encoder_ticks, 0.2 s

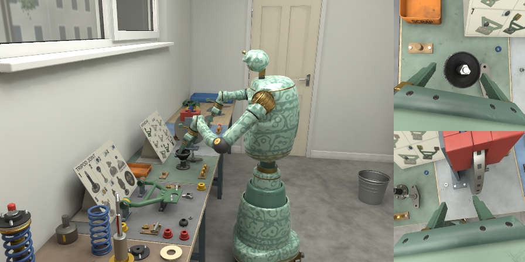R joints 31 72 -36 139 78 -96 -94, 406 -304 214, 46 2 -89, 2 -100 -1, 61. L joints 48 20 -56 101 60 -106 -103, 525 69 131, 44 -10 -89, -25 -97 -1, 106. Torso joints 333. Base. Camera 179 1991 838, 13 -95 -29, -99 -14 0
2404,2870,1643,3632,2938,959,981,61,2598,2277,1405,3197,2733,844,876,106,333,0,0,2048

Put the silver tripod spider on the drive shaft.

2476,2709,1562,3586,2932,798,1071,61,2549,2345,1426,3306,2761,765,999,100,333,0,0,2048
